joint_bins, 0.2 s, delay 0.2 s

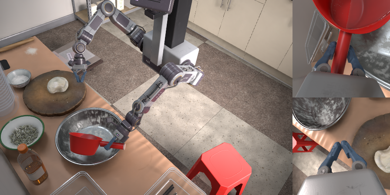R joints 149 34 14 100 3 -31 121, 482 -211 902, 39 48 -79, 73 -69 -6, 0. L joints 130 4 8 90 5 17 106, 602 203 849, 84 -2 -54, -51 -35 -78, 22. Torso joints 318. Base. Camera 949 752 1897, -49 -47 -74, -73 68 6

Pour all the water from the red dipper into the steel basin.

128 128 128 128 128 128 128 0 127 122 129 136 137 151 131 0 128 128 128 128
